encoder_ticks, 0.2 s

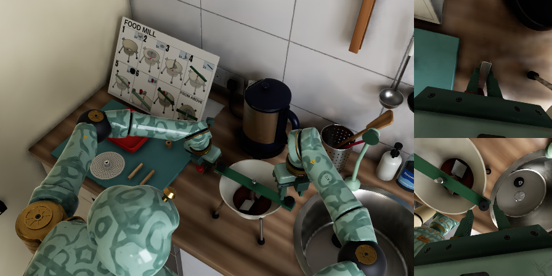R joints 105 28 -90 82 -120 114 151, 537 -137 184, 1 3 -100, 73 -69 -2, 44. L joints 97 29 -109 81 -121 73 36, 597 178 28, 27 1 -96, -1 -100 -1, 17. Torso joints 350. Base. Camera -131 -329 1186, 53 37 -76, 56 -83 -1
3238,2365,1021,2987,683,3342,3764,44,3153,2381,802,2971,674,2883,2454,17,350,0,0,2048

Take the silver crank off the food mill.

3237,2365,1021,2986,683,3341,3764,44,3132,2376,801,2962,663,2865,2467,0,350,0,0,2048
